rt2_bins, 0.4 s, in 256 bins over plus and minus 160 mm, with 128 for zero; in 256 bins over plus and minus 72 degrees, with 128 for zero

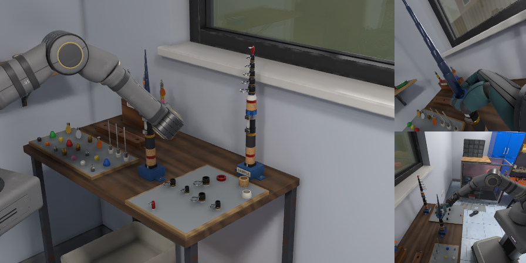R 595 -126 196, 24 92 -30, 97 -25 0, 8, tips 14 25 103, 13 52 104, 5 38 56. Base. Camera -677 -905 748, 83 41 -38, 43 -90 -2

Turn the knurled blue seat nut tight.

0 128 128 129 128 128 128 255 128 128 128 128 128 128 128 129 126 128 128 128
